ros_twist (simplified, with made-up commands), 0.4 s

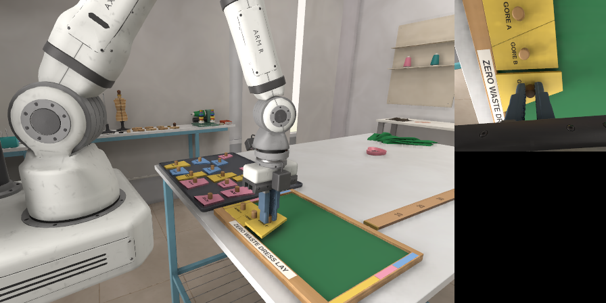R 405 -148 42, 0 1 -100, 100 -9 0, 12. Base. Camera 54 -505 318, 54 80 -25, 83 -56 0

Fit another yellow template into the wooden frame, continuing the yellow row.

twist: {linear: {x: -0.001, y: 0.000, z: -0.019}, angular: {x: 0.00, y: 0.00, z: 0.00}}
gripper: {position: 0.000}
cmd_vel: {linear: {x: 0.000, y: 0.000}, angular: {z: 0.000}}
